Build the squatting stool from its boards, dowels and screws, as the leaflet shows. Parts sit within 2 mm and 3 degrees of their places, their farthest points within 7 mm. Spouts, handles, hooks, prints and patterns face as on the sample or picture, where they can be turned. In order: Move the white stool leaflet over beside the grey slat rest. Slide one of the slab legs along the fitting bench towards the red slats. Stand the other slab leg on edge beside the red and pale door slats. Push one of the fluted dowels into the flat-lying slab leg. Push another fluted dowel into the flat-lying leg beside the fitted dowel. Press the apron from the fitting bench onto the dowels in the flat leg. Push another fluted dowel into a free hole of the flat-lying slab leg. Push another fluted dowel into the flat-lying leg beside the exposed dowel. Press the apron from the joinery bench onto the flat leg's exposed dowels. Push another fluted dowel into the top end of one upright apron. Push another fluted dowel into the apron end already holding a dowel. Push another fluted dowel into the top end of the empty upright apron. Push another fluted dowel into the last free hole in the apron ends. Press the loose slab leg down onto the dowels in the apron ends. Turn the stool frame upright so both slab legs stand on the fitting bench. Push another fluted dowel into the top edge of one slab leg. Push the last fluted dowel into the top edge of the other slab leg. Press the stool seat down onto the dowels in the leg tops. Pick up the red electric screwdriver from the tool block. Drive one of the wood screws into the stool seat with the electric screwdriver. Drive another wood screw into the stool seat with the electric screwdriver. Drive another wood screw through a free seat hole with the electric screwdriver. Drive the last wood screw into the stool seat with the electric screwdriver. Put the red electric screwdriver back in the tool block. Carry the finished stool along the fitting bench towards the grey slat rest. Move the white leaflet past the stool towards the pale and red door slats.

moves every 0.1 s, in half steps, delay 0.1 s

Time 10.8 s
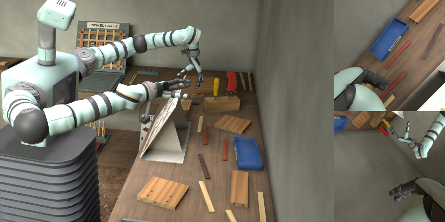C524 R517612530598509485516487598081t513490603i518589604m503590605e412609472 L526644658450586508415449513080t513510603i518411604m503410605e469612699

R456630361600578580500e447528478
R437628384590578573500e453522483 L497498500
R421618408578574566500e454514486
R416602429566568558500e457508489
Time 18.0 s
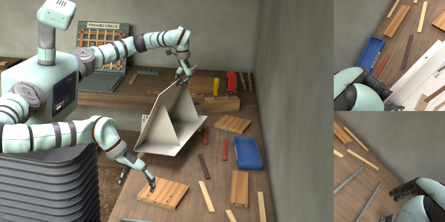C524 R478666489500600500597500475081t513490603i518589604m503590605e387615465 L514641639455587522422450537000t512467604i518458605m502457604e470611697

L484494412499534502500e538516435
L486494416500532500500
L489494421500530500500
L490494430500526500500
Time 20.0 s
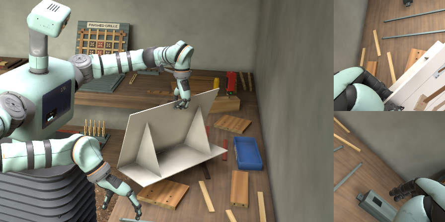C524 R468667455500600500595500468081t513490603i518589604m503590605e376615442 L510641574469586540447450568000t512467604i517458605m502457604e486613643

L496494507 B513443475
B512448477
B510456481
B508466486
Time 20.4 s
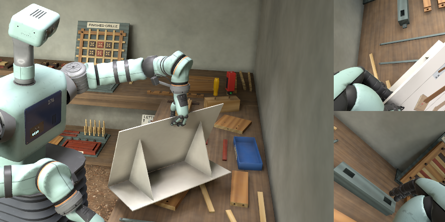C524 R456667424500600500592500461081t513490603i518589604m503590605e363615417 L506640539472586542452450572000t512467604i517458605m502457604e487612610

B505478491
B502491496
hold
hold
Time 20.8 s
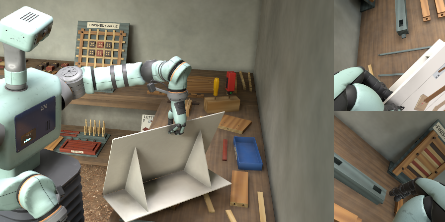C524 R451667414500600500591500459081t513490603i518589604m503590605e358615407 L504640528473586542453450573000t512467604i517458605m502457604e487613596

hold
hold
hold
hold
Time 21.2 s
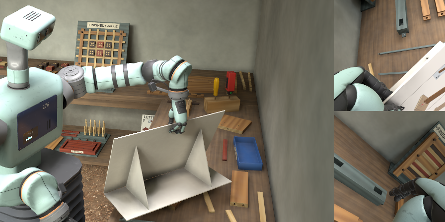C524 R452666415500600500591500459081t513490603i518589604m503590605e358615407 L505641529473586542453450573000t512467604i517458605m502457604e487613596

hold
hold
hold
L497496495500504500500
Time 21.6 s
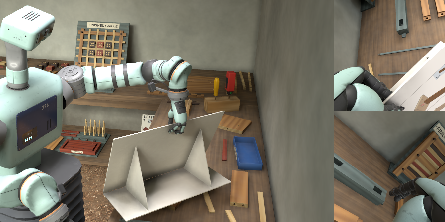C524 R452666415500600500591500459081t513490603i518589604m503590605e358615407 L504640529473586542453450573000t512467604i517458605m502457604e487613596

L492496485500508500500
L487498473500514500500
L485500463500520500500
L483500456500524500500
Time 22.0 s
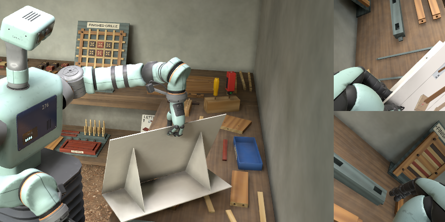C524 R452666415500600500591500459081t513490603i518589604m503590605e358615407 L503641524476587544460450577000t512467604i517458605m502457604e487613593

L481500455500524500500
L480500453500524500500t505465478i497528482m502510495
L481500455500524500500
L481500455500524500500
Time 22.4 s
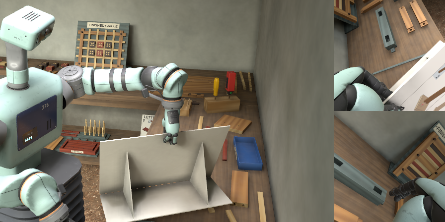C524 R452666415500600500591500459081t513490603i518589604m503590605e358615407 L500642514485586548475450583000t512467604i517459605m501457604e487614582

L481500455498526499500e492518445
L481500455498526499500
L480502456500524500500
L480500456500524500500m503511494
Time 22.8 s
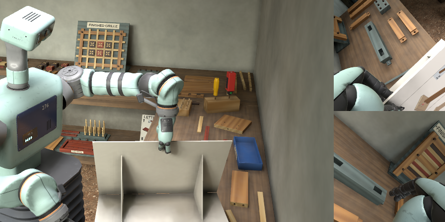C524 R452666415500600500591500459081t513490603i518589604m503590605e358615407 L496643503495587550491450586000t511467604i518459605m501457605e486617570

L481502457500524500500
L485518466498520499500
L488534474498516499500m501509495
L494540489
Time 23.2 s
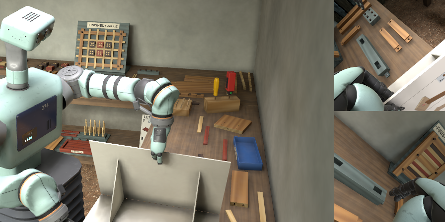C524 R451666415500600500591500459081t513490603i518589604m503590605e358615407 L493647494503587550506450587000t511468604i518459605m504456605e483619561

L496538499500502500500
L498530496
L498522487
L495514482
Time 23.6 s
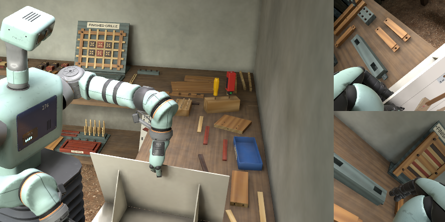C524 R452666415500600500591500459081t513490603i518589604m503590605e358615407 L493655491504587550508450586000t511467604i518459605m503456605e482625559

L494510479
L496510478
L497508479
L497508482
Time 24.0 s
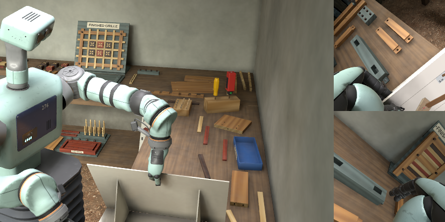C524 R451666415500600500591500459081t513490603i518589604m503590605e358615407 L492658486504587550508450586000t511467604i518459605m503457605e479627553

L496506486
L498504493
hold
hold
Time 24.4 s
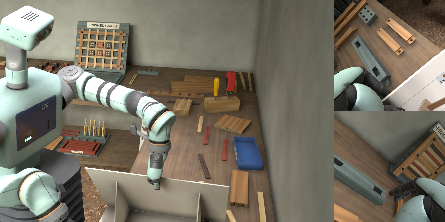C524 R451666415500600500591500459081t513490603i518589604m503590605e358615407 L492659483505587550507450586000t511468604i517460605m503457604e477626549

Lt507464478m501508496
L500496503
hold
L500498503
hold
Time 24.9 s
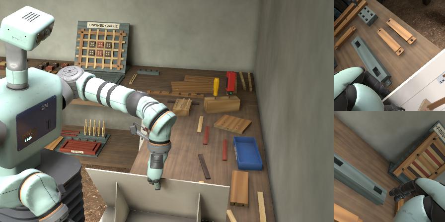C524 R452667415500600500591500459081t513490603i518589604m503590605e358615407 L492659482504587550508450586000t511468604i518460605m503457604e477626549

hold
L497496503
hold
hold
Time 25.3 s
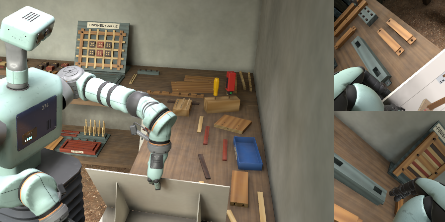C524 R452666415500600500591500459081t513490603i518589604m503590605e358615407 L492659482504587550508450586000t511468604i518460605m503457605e477626549

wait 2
L499496504t506468482i498523486m501507496
L499500504t502485494i499510495m501503498
L499506507t500501500i500499500m500499500
Li500499500m500499500
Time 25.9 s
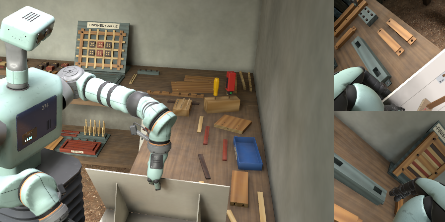C524 R451666415500600500591500459081t513490603i518589604m503590605e358615407 L492659482504587550508450586000t512468604i518459605m502457605e477626549

Lt500501500i500498500m500498500
L499500504t500501500i500498500m500498500
Lt500503500i500495500m500495500
Lt501509500i499487500m500490501
